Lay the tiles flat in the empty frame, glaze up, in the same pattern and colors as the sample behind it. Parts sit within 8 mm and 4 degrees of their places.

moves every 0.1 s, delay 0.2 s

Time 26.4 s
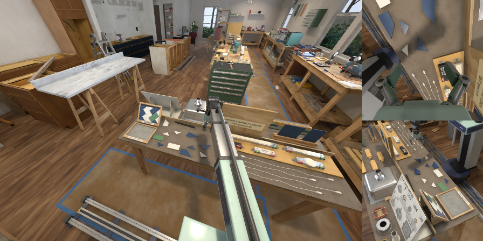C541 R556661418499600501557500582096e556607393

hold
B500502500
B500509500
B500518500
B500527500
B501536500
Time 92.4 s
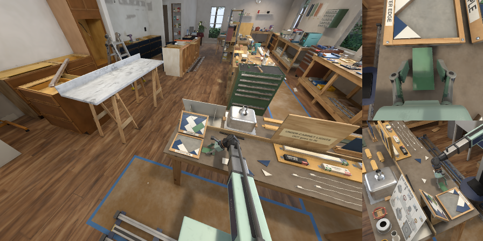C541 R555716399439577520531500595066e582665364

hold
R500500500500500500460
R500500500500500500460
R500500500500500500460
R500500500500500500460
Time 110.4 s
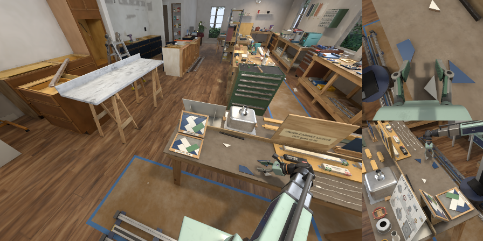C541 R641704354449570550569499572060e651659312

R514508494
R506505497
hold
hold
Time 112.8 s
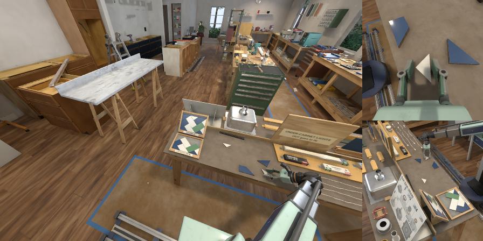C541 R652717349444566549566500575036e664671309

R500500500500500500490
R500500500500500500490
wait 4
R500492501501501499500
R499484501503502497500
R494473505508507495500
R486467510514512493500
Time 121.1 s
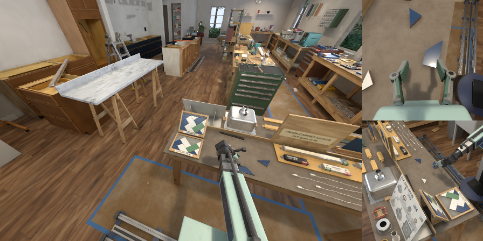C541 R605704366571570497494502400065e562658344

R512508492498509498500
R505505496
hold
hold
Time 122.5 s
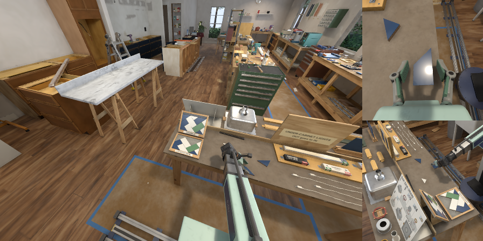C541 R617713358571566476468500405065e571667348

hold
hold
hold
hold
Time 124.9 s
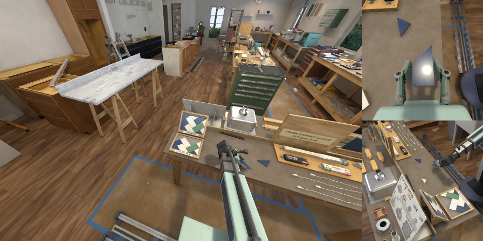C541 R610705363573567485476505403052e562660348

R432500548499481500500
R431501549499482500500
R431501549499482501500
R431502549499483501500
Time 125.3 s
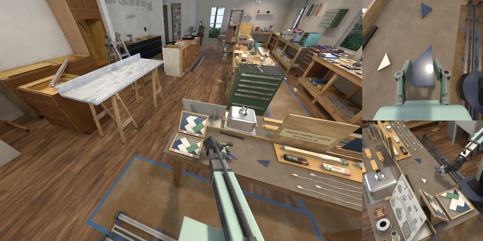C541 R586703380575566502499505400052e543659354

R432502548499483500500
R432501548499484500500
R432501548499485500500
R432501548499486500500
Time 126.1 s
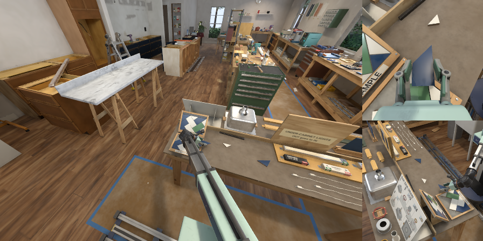C541 R541704412570566527534502406052e508660373

R475511517498495500500
R487508509
hold
R498501501500499500500
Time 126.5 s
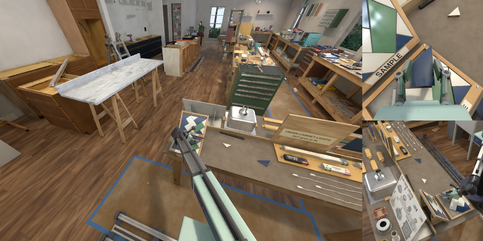C541 R527706421567566532543500410052e496663380

hold
hold
R500500500
hold
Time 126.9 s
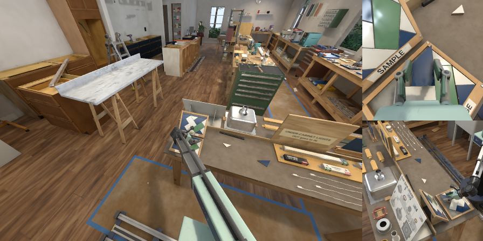C541 R525708422567567533545500411052e495664381

hold
R501505500
R501510500
R501512500500501500500
R500510500
R500509500
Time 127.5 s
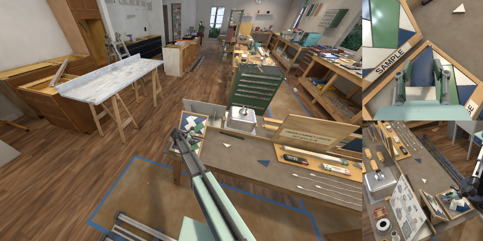C541 R525709422567566533545500411052e495665381

R500508499
R500507497
R499505495
hold
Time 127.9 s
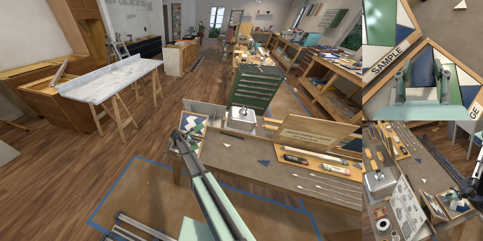C541 R526712422567566533544500410052e495668381

hold
R500500499
hold
hold
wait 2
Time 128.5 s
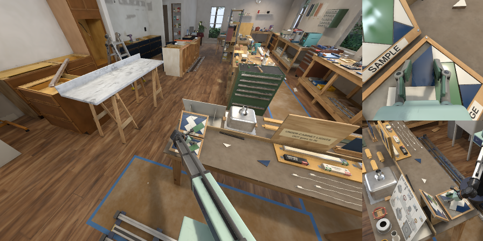C541 R525713421567566533544500410052e495669380

hold
R500500500500500500510
R500500500500500500509
hold
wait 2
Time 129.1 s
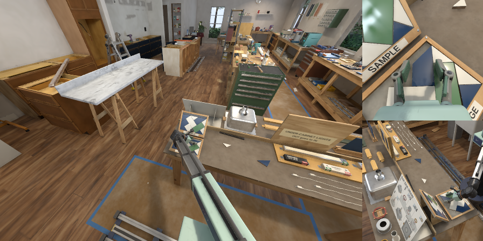C541 R525713421567567532544500410062e495669380

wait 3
R501492500501500500504
R505483498502499501500
R517475494502500502500
R531472488502501502500
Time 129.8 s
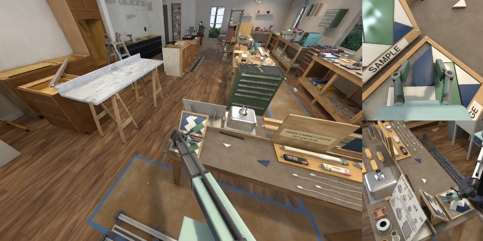C541 R525712421567566533544500410061e495669380

R550477482501503502500
R564483476500504502500
R575492472499506502500
R579497470498506502500
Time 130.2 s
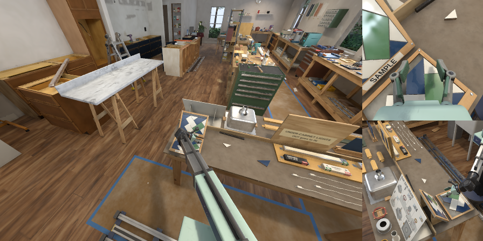C541 R536704417566567533543503410065e503661376

R580500470498507502500
R580501470497507502500
R579501470498508502500
R579501470498508502500
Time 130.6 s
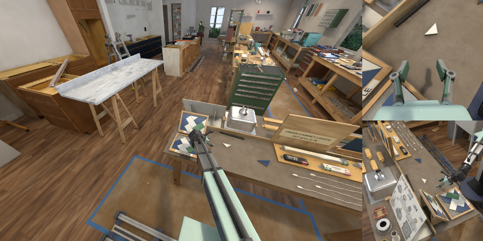C541 R562703408566570527536502407065e525658369

R579500469498509502500
R580500470498509502500
R580501470499509502500
R580501470499509502500
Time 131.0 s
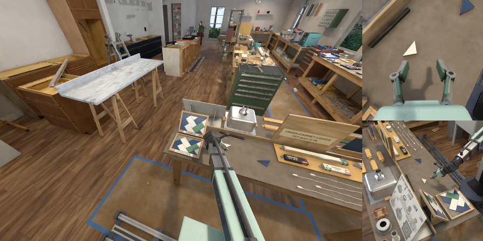C541 R588703398566572519527501404065e547657363

R580501470500509502500
R579500470500510502500
R579501470500510501500
R579501470500509501500
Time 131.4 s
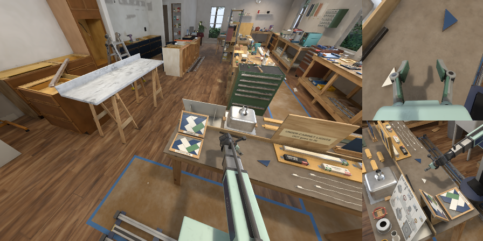C541 R614704388566574512517500402065e569656358

R579501470500509501500
R577502471500509501500
R570504474500508501500
R560506477500507501500
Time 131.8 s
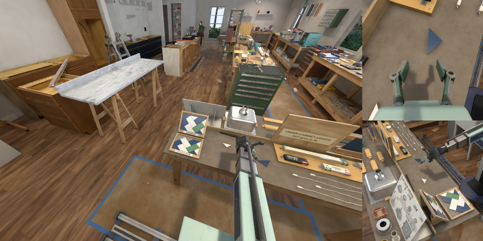C541 R640704378565576505507501400065e591656353

R545509483
R530510489499503501500
R516508494
hold
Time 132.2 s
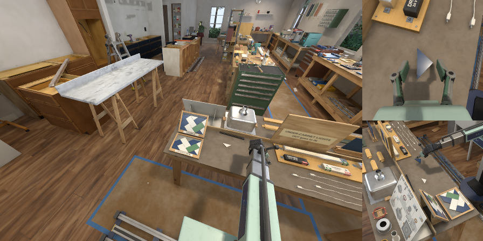C541 R659706371564577501500501400065e609657350

hold
hold
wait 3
R500507500
R500513500500500499500
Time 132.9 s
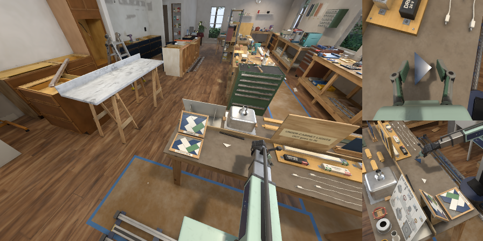C541 R662708370564577499499500400065e613658350

R501519500
R501521500
R501519500
R500516499
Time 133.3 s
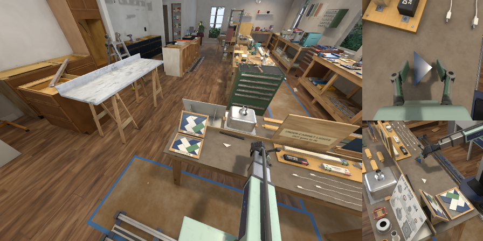C541 R662712370565576499499500400065e613661350

R500510500
hold
hold
hold
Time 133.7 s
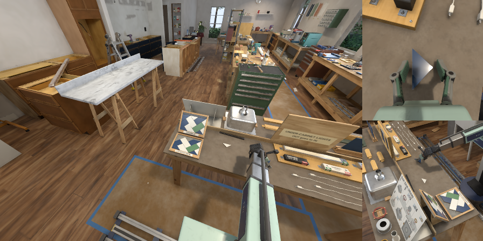C541 R662717370565576499499500400065e613666350

hold
R500500500500500500460
R500500500500500500460
R500500500500500500460
R500500500500500500460
R500500500500500500490
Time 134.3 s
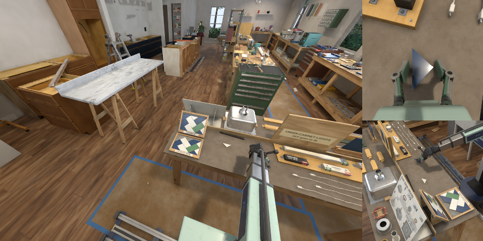C541 R662717370565576499499500400062e613667350

R500500500500500500490
R500500500500500500490
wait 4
R500492500501500499500
R499483501503498497500
R493472504505492493500
R485466507506485489500
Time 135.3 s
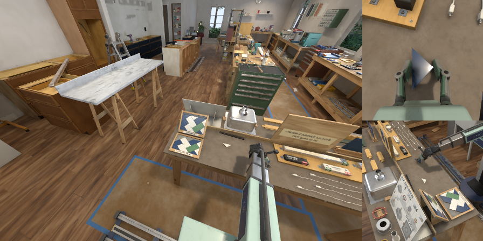C541 R662717370565576499499500400051e613666350

R470467514507478485500
R456472519506472483500
R445482524506468482500
R439489527505465483500
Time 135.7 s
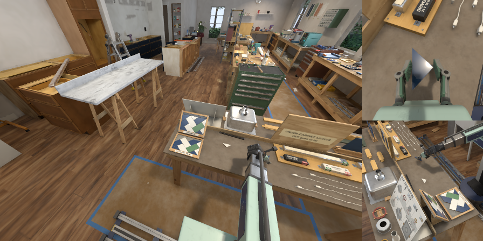C541 R657706373572567516516506401051e606661344

R436495528504463484500
R435498528503462486500
R433500528502462488500
R432501528501461489500
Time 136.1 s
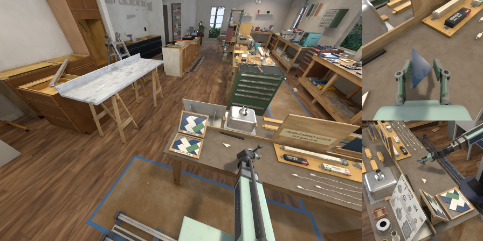C541 R637702381572551548553504415051e589664334

R431501528500461490500
R430501528500461491500
R430500528500461492500
R430501528500461492500
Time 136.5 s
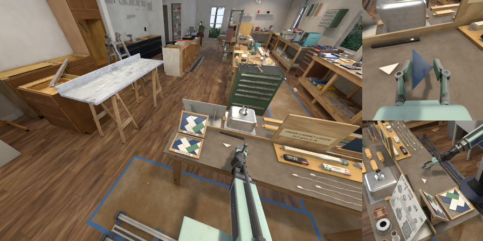C541 R618702389554543572581497441051e579668327

R430501528501460491500
R430501527502460491500
R430501527503460492500
R430500527502461492500
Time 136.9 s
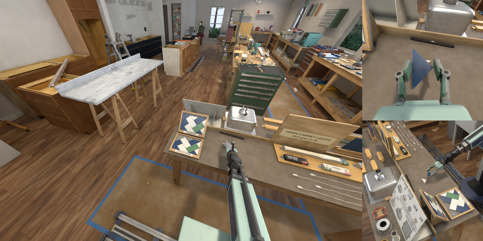C541 R592702400518539590598487486051e575669326

R432501526501461492500
R433501526499461492500
R434502525497461492500
R435501525496461491500
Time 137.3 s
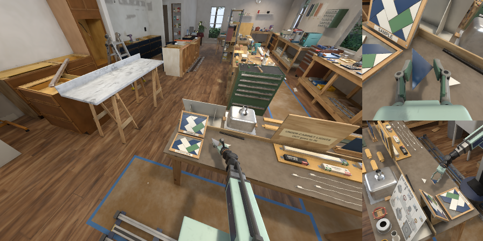C541 R569702408481537591593477529051e573671333

R436501524495461491500
R436501524494461491500
R437501523494461490500
R438501523494462490500
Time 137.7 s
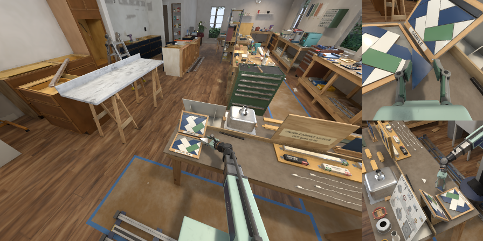C541 R547702416449545573569471566051e572669349

R439501523493462490500
R440501523492462489500
R440501523491463489500
R440501523490463488500
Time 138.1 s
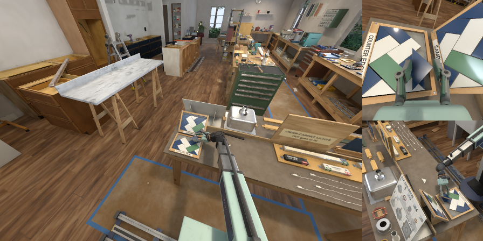C541 R527703423429556542531471591051e565665371

R441501522489464488500
R443503521488466487500
R449504518488470488500
R457507515488475489500
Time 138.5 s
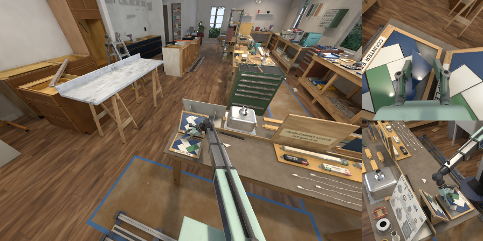C541 R507704430428569505488481597051e550660399

R469508511490481492500
R480509508492487494500
R489507504
R495504502498497498500
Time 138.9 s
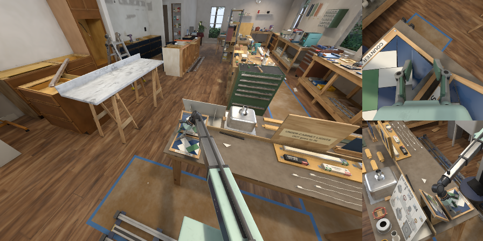C541 R493706435439576476460496592051e531659422

hold
hold
hold
hold
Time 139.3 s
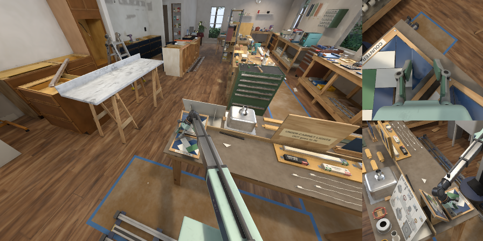C541 R491707436442576472456500590051e527660427

hold
R501505500
R502510500
R502513500500499501500
R501511501
R500509500
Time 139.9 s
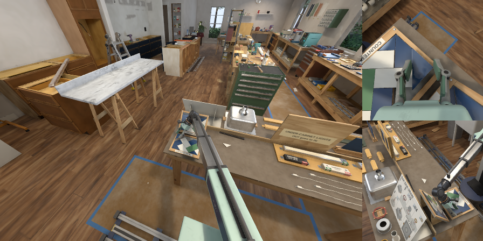C541 R492709436442576472456500590051e527661427

R500508500500500500500
R499507497
R498505496
hold
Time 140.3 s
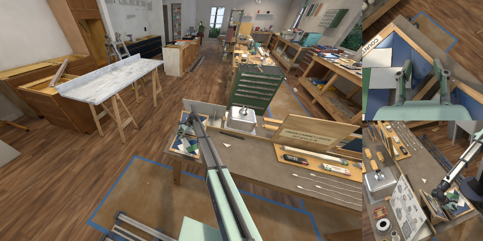C541 R492712436442576471455499589051e527664428

hold
R499500499
hold
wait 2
R500500500500500500510
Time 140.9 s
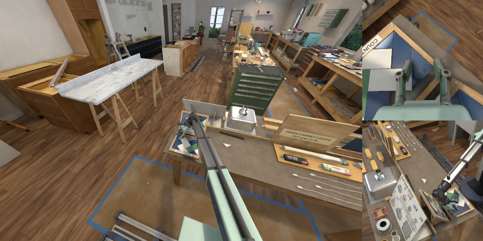C541 R491713435442576471455500590051e527665426

R500500500500500500509
hold
hold
hold
hold
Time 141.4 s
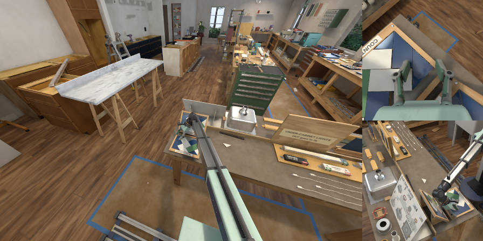C541 R491713435442576471455500589060e527665426

R501492500501500500500
R504484499502501501500
R516476497502504502500
R531473493502507502500
R550477490502511503500
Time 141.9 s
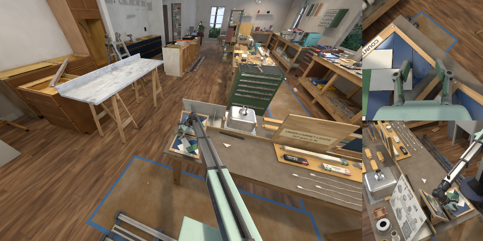C541 R492711434442576472456499590061e527663426

R565483487501513503500
R573492485500515504500
R576497484499516504500
R575500483498516504500
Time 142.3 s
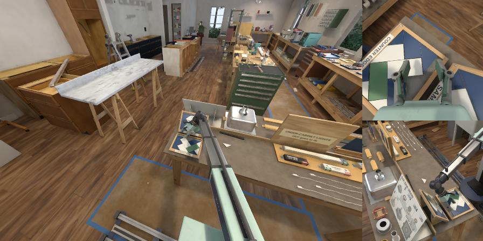C541 R505704432437575480465496594060e541657419

R575501484498516504500
R575501484499515504500
R575501485499516504500
R574500484499516504500
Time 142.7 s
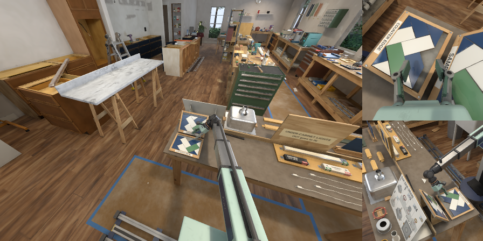C541 R530703426431572491483496598060e566658407

R574501484499516503500
R576501484499516504500
R578501484500517504500
R579502484500517504500
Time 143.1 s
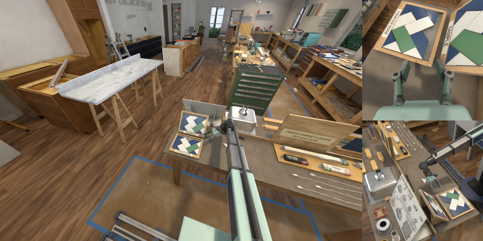C541 R554703421427568503501496600060e589660396

R577502484500517504500
R570504485499515503500
R560506487499513503500
R544509491499510503500
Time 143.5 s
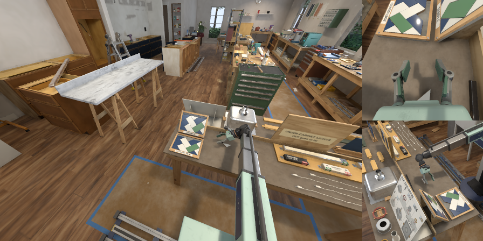C541 R580704416426565517520497598060e612662384

R530511494499507502500
R516509497
hold
hold
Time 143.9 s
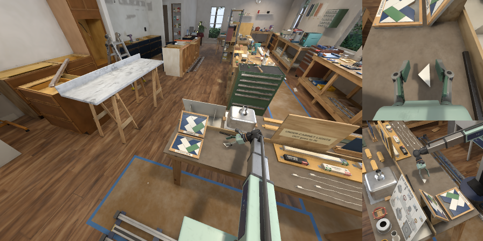C541 R596706413426562526532499595060e626665377

hold
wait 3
R500506500500500501489
R500512500
R501519501
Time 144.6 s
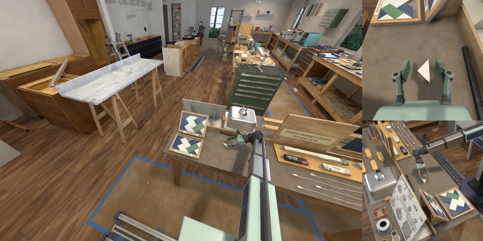C541 R599707412426562527534500594060e628666376

R501521501
R501520500
R500516500
R500510500
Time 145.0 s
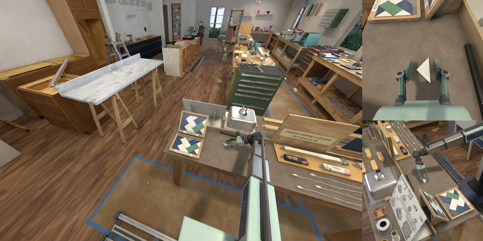C541 R599711412426561527534500594050e628671376

hold
hold
hold
hold
